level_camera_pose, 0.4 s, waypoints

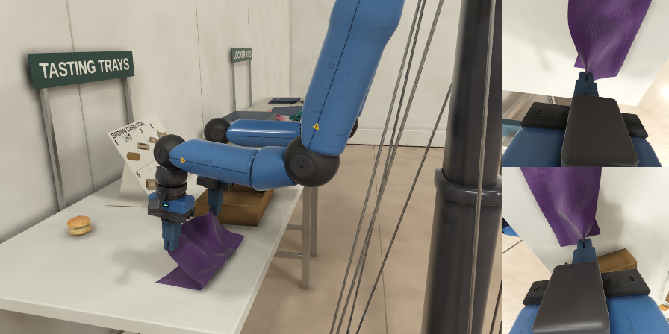R -111 435 1062, -9 100 2, -93 -9 37, 2. L -196 434 857, -8 100 3, 92 9 -37, 2. Base. Camera 531, -1 28 96, 100 2 0
R472609516491600502407491537002 L451609464492600503592509463002 B500500500

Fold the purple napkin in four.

R479592512482598507419482555004 L447592464484598511581519445004
